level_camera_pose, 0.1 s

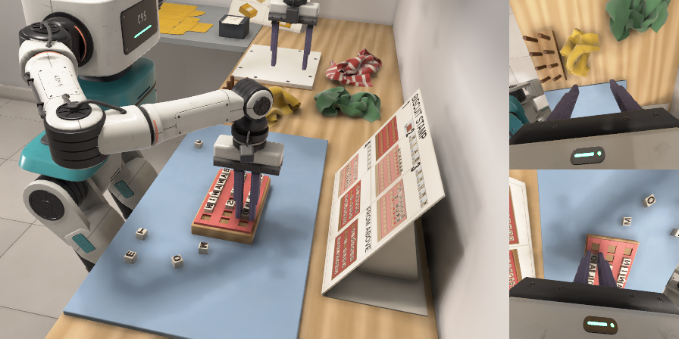R 14 607 762, 0 100 0, -98 0 21, 17. L 123 460 1261, 0 100 0, 98 0 -21, 77. Base. Camera 664, 3 55 84, 100 -5 0
R503652441500600500402500521017 L531615565500600500598500479077 B500500500

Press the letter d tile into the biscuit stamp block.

R503652440500600500402500521032
